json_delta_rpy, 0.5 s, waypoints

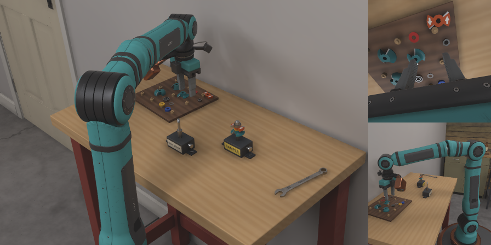R 539 347 48, 0 0 -100, -1 -100 0, 51. Camera -361 -1001 957, 46 71 -54, 81 -59 -8

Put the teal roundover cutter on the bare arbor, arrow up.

{"arm": {"position": {"x": 1.1, "y": 30.8, "z": 0.1}, "rotation": {"roll": 0.3, "pitch": 0.1, "yaw": 0.5}}}
